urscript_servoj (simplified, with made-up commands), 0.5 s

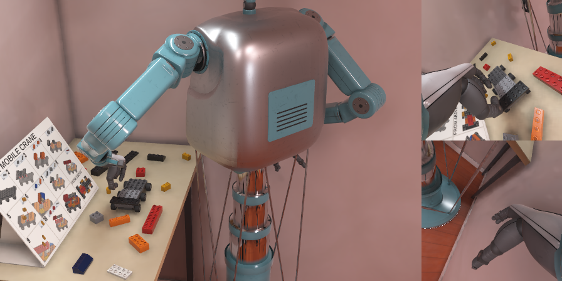R joints -50 14 -4 123 -2 -52 -10, 93 -275 -11, -28 -30 -91, 87 33 -38, 96, tips 15 -12 123, 21 106 124, 4 106 125. L joints -58 60 19 115 -87 34 116, 210 378 91, 0 -1 -100, -63 78 0, 13, tips 17 -27 106, 17 -67 108, 6 -43 74. Torso joints 435. Base. Camera -1142 999 982, 72 -53 -45, -59 -80 -1
right: servoj([-0.8809, 0.2500, -0.0764, 2.1414, -0.0424, -0.9114, -0.1751])
right: rq_move(0)
right: set_thumb([0.015, -0.012, 0.123])
right: set_index([0.021, 0.106, 0.124])
right: set_middle([0.004, 0.106, 0.125])
left: servoj([-1.0081, 1.0537, 0.3372, 2.0128, -1.5212, 0.5999, 2.0279])
left: rq_move(220)
left: set_thumb([0.017, -0.027, 0.106])
left: set_index([0.017, -0.067, 0.108])
left: set_middle([0.006, -0.043, 0.074])
set_torso([0.435])
set_base([0.000, 0.000, 0.0000])

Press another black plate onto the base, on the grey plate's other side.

right: servoj([-0.8822, 0.2504, -0.0760, 2.1441, -0.0418, -0.9125, -0.1750])
left: servoj([-0.3670, 1.1675, -0.1343, 1.8637, -1.4125, 1.0559, 1.5724])
left: rq_move(185)
left: set_thumb([0.016, -0.018, 0.107])
left: set_index([0.016, -0.075, 0.108])
